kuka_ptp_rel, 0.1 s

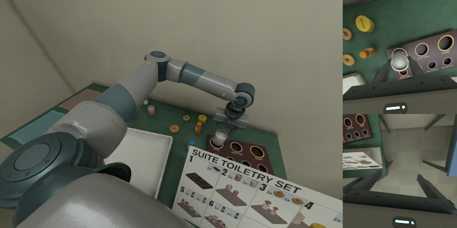R joints 20 129 -9 121 129 -83 18, 341 -497 373, 0 0 -100, 0 -100 0, 128. L joints 90 21 -97 108 -92 84 -82, 537 32 88, 0 0 -100, 20 -98 0, 58. Torso joints 675. Base. Head 34 46. Camera 121 44 602, 57 40 -72, 57 -82 0

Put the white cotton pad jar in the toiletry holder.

L: PTP_REL {A1 -0.43, A2 0.03, A3 -0.28, A4 -0.01, A5 -0.51, A6 -0.29, A7 0.01}
L: GRIP(51.6)
